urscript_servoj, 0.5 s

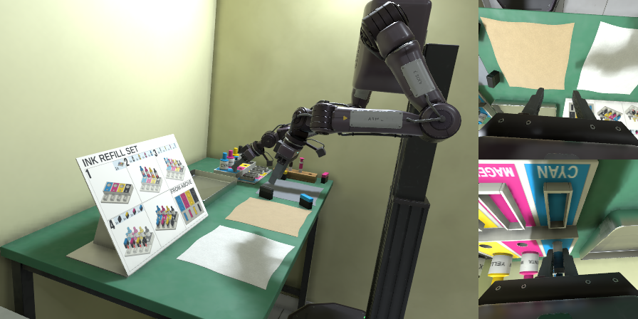R joints 6 1 -10 64 4 -26 6, 600 -179 59, 71 2 -71, -3 100 0, 16. L joints -39 14 10 126 -40 -62 39, 320 253 170, 34 -3 -94, 8 100 0, 55. Torso joints 945. Base. Camera 106 1344 499, 29 -93 -25, -94 -32 9
servoj([0.1089, 0.0252, -0.1762, 1.1212, 0.0760, -0.4454, 0.0997]) # right
rq_move(217) # right
servoj([-0.6728, 0.2461, 0.1760, 2.2075, -0.7016, -1.0819, 0.6820]) # left
rq_move(129) # left
set_torso([0.945])
set_base([0.000, 0.000, 0.0000])

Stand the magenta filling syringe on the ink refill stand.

servoj([0.1087, 0.0249, -0.1767, 1.1223, 0.0769, -0.4471, 0.0991]) # right
rq_move(155) # right
